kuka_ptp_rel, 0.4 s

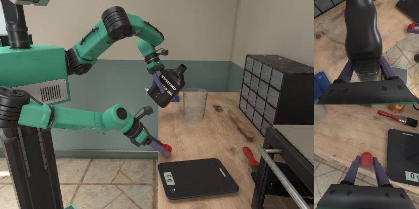R joints 81 -11 -112 72 48 -27 -129, 481 298 27, 34 66 -67, 89 -46 0, 39. L joints 129 9 92 108 -94 -79 76, 265 531 159, 52 10 -85, 24 -97 4, 57. Torso joints 766. Camera 987 -247 491, -66 66 -36, 70 71 1

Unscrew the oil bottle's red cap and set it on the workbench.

R: PTP_REL {A1 -1.73, A2 -3.41, A3 -1.47, A4 -6.12, A5 2.44, A6 2.38, A7 -2.40}
R: GRIP(36.6)
L: PTP_REL {A1 -2.76, A2 6.70, A3 -2.45, A4 -8.25, A5 -2.32, A6 1.77, A7 9.07}
L: GRIP(46.6)
